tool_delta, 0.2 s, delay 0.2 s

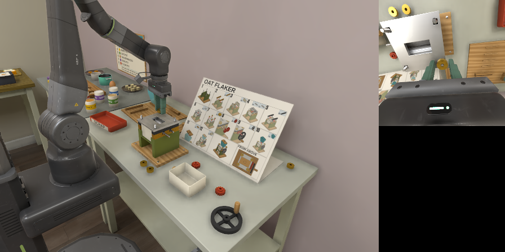R -114 411 921, 0 100 0, -60 0 80, 34. Base. Camera 1431, 1 47 88, 100 -2 0

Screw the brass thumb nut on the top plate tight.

R500500500500500563487 B500500500
